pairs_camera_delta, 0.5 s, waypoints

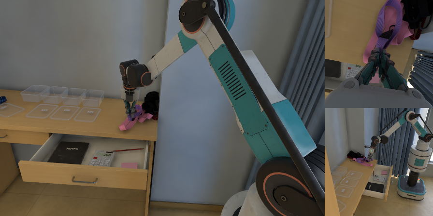R -162 21 1057, -9 76 64, 100 8 4, 6. Camera 1341, 9 -89 -44

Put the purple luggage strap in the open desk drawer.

position x=-35 y=-81 z=-75 rotation rx=+1.0 ry=+0.0 rz=+0.2 grip=-2
